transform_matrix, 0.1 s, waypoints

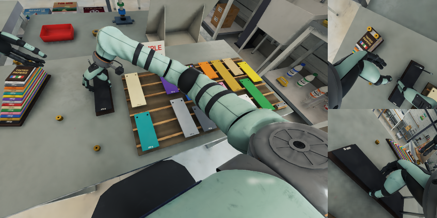R 564 38 22, 1 0 -100, 7 100 0, 53, tips 15 2 104, 18 68 105, 3 68 105. L 622 161 148, -18 -70 -69, -33 -62 72, 30, tips 13 -18 104, 20 -60 106, 5 -61 105. Base. Head -26 49. Camera 172 -33 425, 42 -29 -86, -42 -90 9
right matrix: -0.997 0.073 0.014 0.564 0.073 0.997 -0.001 0.038 -0.014 0.000 -1.000 0.022; gripper: 0.053; thumb: 0.015 0.002 0.104; index: 0.018 0.068 0.105; middle: 0.003 0.068 0.105
left matrix: 0.928 -0.327 -0.178 0.622 -0.352 -0.618 -0.703 0.161 0.120 0.715 -0.689 0.148; gripper: 0.030; thumb: 0.013 -0.018 0.104; index: 0.020 -0.060 0.106; middle: 0.005 -0.061 0.105
base: 0.000 0.000 0.000
head: -0.449 0.852

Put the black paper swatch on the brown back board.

right matrix: -0.996 0.084 0.008 0.564 0.084 0.996 0.002 0.038 -0.008 0.003 -1.000 0.021; gripper: 0.039; thumb: 0.015 0.015 0.104; index: 0.018 0.060 0.104; middle: 0.003 0.060 0.103
left matrix: 0.928 -0.327 -0.178 0.622 -0.352 -0.619 -0.702 0.160 0.119 0.715 -0.689 0.148; gripper: 0.031; thumb: 0.013 -0.017 0.105; index: 0.020 -0.061 0.106
base: 0.001 0.000 0.000
head: -0.449 0.847
